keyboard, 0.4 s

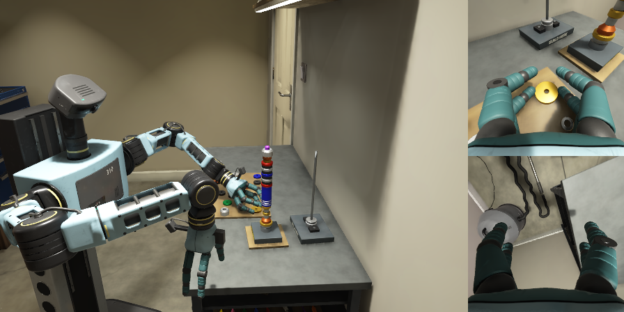R -81 550 658, 0 100 0, 31 0 95, 112, tips 19 -66 131, 19 66 131, -19 66 131, -19 -66 131. L 73 623 1105, 73 44 -52, -58 0 -82, 26, tips 19 22 130, 19 -20 129, -19 -25 130, -19 28 131. Base. Camera 658, -1 36 93, 100 2 0

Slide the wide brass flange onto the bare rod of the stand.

L> d1 r18 s1 x1
